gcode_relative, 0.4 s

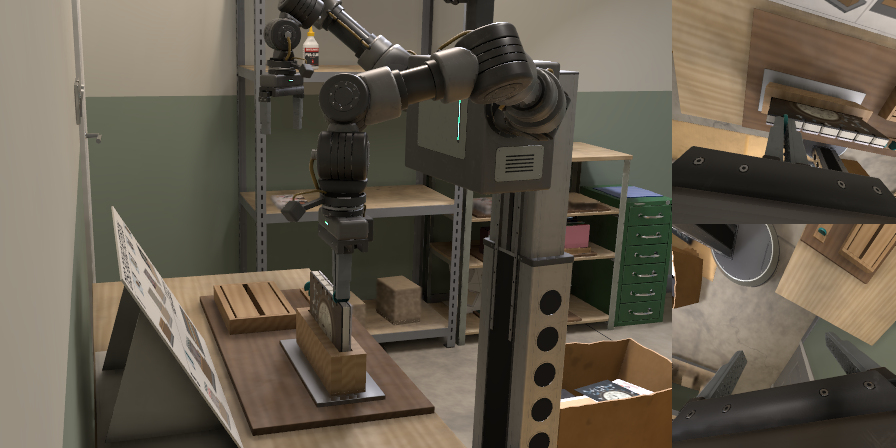R 431 -219 336, 0 0 -100, 82 57 0, 110. L 571 487 176, 0 0 -100, -10 -99 0, 4. Base. Camera 1042 1605 578, -37 -90 -24, -93 38 1

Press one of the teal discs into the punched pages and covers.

T2 G91 G1 X-0.4 Y-0.1 Z-1.4 A0.0 B0.0 C0.0 S0.0
